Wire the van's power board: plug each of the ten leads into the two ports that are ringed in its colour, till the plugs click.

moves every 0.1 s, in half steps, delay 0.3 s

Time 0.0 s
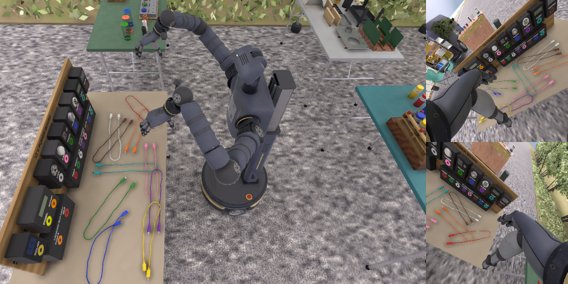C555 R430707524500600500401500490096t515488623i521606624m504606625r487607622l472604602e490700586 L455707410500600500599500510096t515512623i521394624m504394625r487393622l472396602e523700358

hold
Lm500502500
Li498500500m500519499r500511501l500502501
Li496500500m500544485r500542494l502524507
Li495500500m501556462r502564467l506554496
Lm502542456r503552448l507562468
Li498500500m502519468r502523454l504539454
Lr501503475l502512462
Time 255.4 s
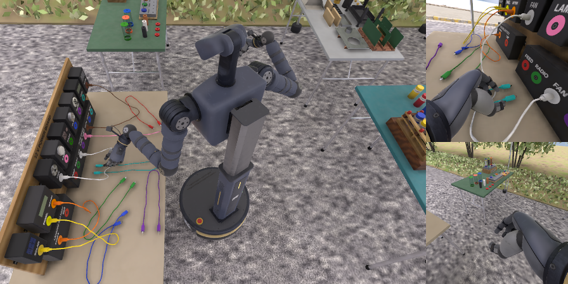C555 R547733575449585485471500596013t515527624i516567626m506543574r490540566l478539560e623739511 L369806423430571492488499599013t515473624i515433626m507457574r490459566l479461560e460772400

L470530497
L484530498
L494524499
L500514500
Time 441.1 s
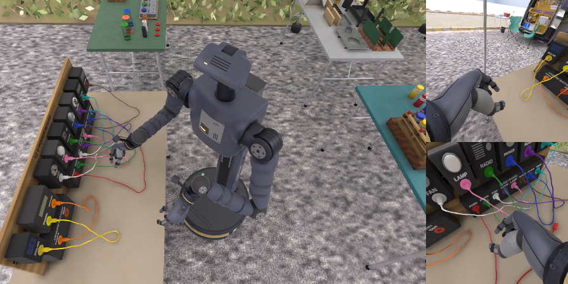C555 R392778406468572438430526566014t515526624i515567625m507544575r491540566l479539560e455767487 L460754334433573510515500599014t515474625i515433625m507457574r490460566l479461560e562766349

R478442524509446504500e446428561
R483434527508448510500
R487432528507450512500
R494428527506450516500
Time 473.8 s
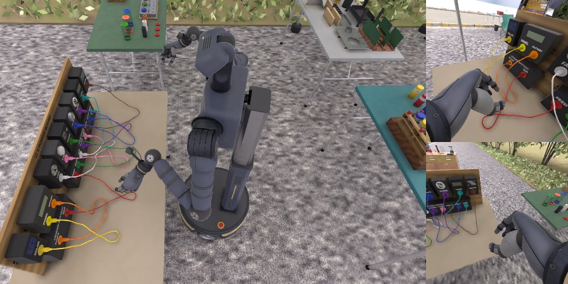C555 R446734548473585454414500550014t515526624i515567625m507544575r491540566l479539560e551732558 L407772376431571513518500598013t515473624i515433625m506457574r490460566l479461559e502766345

L510494500
hold
hold
hold
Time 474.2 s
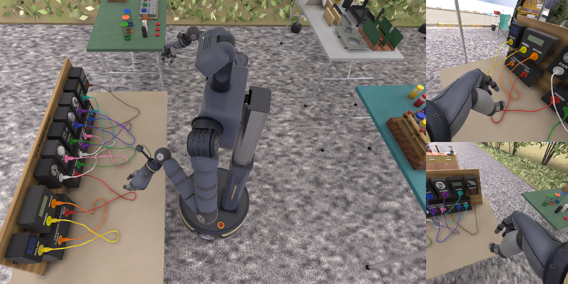C555 R446734548473585454414500550014t515526624i515567625m507544575r491540566l479539560e551732558 L416767376431571515521500598013t515473624i515433625m506457574r490460566l479461559e508764342

hold
hold
hold
hold
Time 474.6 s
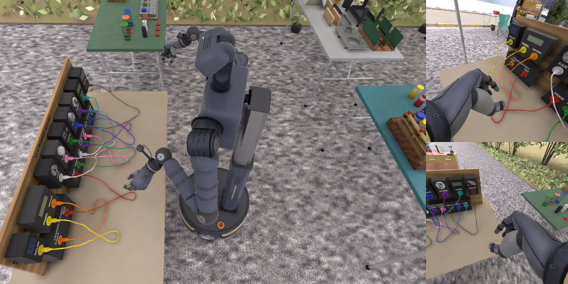C555 R446734548473585454414500550014t515526624i515567625m507544575r491540566l479539560e551732558 L417767376431571515521500598013t515473624i515433625m506457574r490460566l479461559e508763342

hold
hold
hold
hold
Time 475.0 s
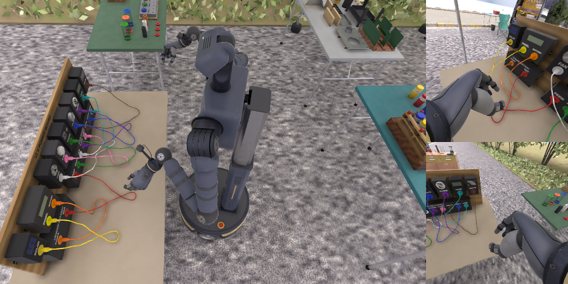C555 R446734548473585454414500550014t515526624i515567625m507544575r491540566l479539560e551732558 L416767376431571515521500598013t515473624i515433625m506457574r490460566l479461559e508763342

done
